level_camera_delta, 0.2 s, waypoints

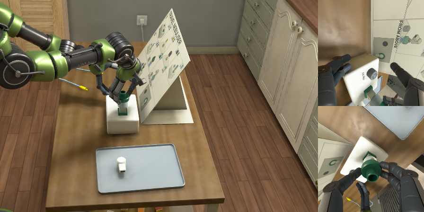R -78 837 1182, -17 99 4, -67 -8 -74, 37, tips 0 -28 145, 12 27 146, -12 26 146. L -100 883 1317, 65 76 -7, 76 -65 0, 90, tips 0 54 146, 12 -54 146, -12 -53 146. Base. Camera 980, 4 59 80, 100 -6 0

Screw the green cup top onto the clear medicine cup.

R499501500500498500498t500499500m500501500 L500500500500500500499t500500499i500500500m500500500 B500500500
